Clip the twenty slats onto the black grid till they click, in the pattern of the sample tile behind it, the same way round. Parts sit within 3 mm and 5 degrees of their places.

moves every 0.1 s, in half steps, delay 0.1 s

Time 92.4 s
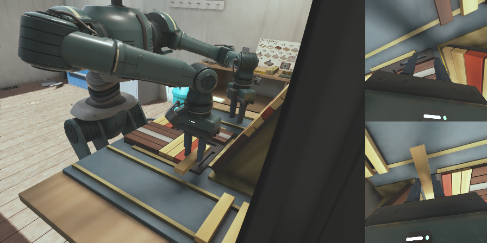C526 R512590382500600501416500554027e445517353 L557592449499600501538502408042e552546522

R535508554 L588502544500462500500
R533512553 L586502545500462500500
R529516545 L577504538500462500500
R523518536 L561508531502462500500
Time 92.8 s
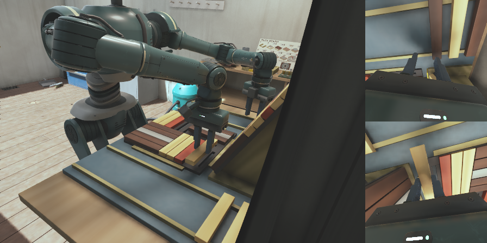C526 R519592394500600501416500554027e455518358 L576592459499600501563501423042e552544528

R517516525 L540510519502462498500
R511510514 L524510510500466498500
R503506506 L511506506500478500500
hold
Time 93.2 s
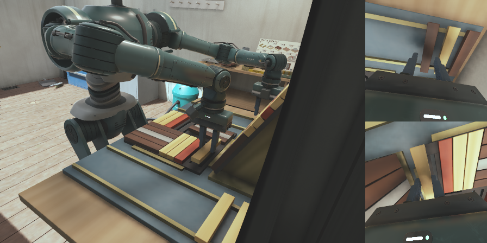C526 R523595400500600501416500554027e461520362 L586594463499600501582501443042e552544529

hold
hold
R502502500502500498500 L500506498500502498500
R504508499504500497500 L501512496
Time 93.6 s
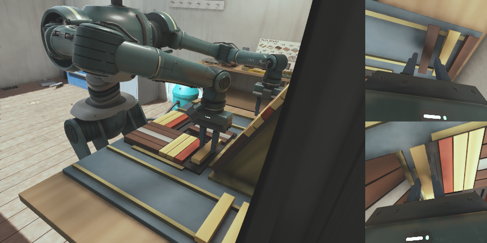C526 R523596400500600501416500554027e461520362 L586594464499600501584502446042e551544529

R502516500 L500520498
R500522500 L500526498
R500522500 L500526500
R500520500 L500522500
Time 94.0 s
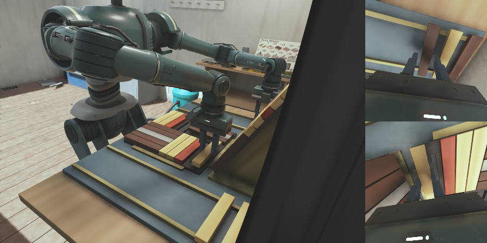C526 R524599400501600503416500554027e461522361 L586598463500600501584501446042e551545529

R500514500 L500514500
R498508500500500500510 L502506500
R498502500500500500507
R500502500 L500500500
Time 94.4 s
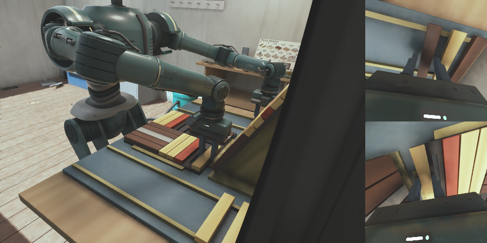C526 R524602400502600502415500553028e461524362 L586602463500600501584501446042e551547528

hold
R500496502 L500500500500500500478
R500480500
R500468500500500500474
